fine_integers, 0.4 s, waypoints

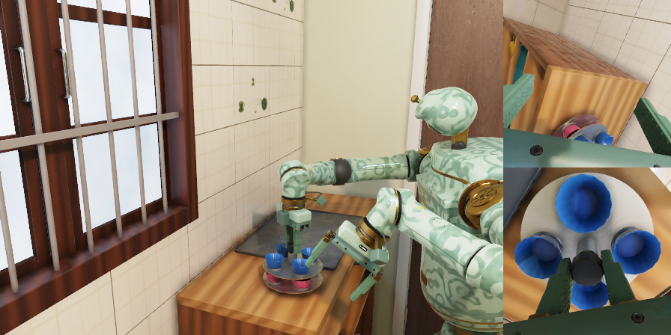R 536 43 112, 0 -1 -100, -58 81 0, 31. L 441 313 164, 56 -8 -82, 82 -12 57, 110. Base. Camera 505 1149 609, 13 -96 -23, -99 -13 -1
53597,4275,11160,9647,-29865,92,3089,44116,31315,16367,19917,17267,5331,11000,0,0,0

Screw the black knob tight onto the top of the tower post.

53492,4271,11129,15315,-27384,100,4589,44098,31302,16378,19917,17265,5332,11000,8,7,1
